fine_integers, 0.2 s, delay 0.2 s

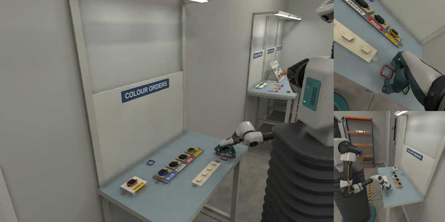R 284 -344 8, 0 0 -100, 84 -55 0, 30, tips 16 16 107, 16 78 108, 6 43 74, -10 40 66, -21 39 59. Base. Camera 560 794 694, 4 -94 -33, -100 -3 -4
28418,-34448,785,27621,14941,-82,2959,1619,1608,10700,1648,7792,10750,639,4342,7439,-1006,3987,6633,-2120,3891,5950,0,0,0

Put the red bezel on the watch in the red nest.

28462,-34478,76,27613,14935,-64,2231,1619,2108,10600,1648,7292,10750,640,4363,7410,-1012,3986,6617,-2086,3884,5958,1,1,1
